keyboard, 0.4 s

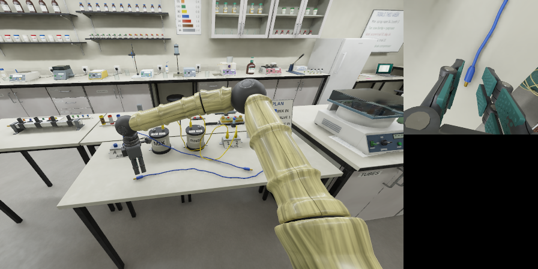R -304 531 546, 0 100 0, 45 0 -89, 32. Base. Head -20 32. Camera 601, 0 53 85, 100 0 0

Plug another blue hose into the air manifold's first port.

> f9 e2
